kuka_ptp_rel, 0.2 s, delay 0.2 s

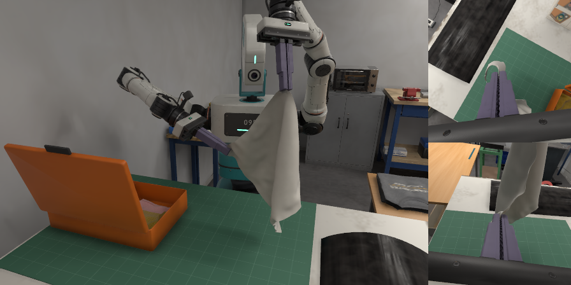R joints 156 52 -145 120 1 32 -69, 421 -56 272, 22 86 -45, 97 -25 0, 2. L joints 146 1 -102 33 -68 113 59, 509 107 490, 42 9 -90, 44 -89 12, 2. Torso joints 402. Base. Camera 1319 63 629, -92 -16 -34, -17 99 -1

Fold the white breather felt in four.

R: PTP_REL {A1 1.75, A2 -1.44, A3 0.83, A4 -2.98, A5 -4.25, A6 5.20, A7 5.78}
R: GRIP(0.2)
L: PTP_REL {A1 -0.83, A2 1.69, A3 0.40, A4 0.62, A5 1.50, A6 -0.89, A7 6.33}
L: GRIP(4.3)
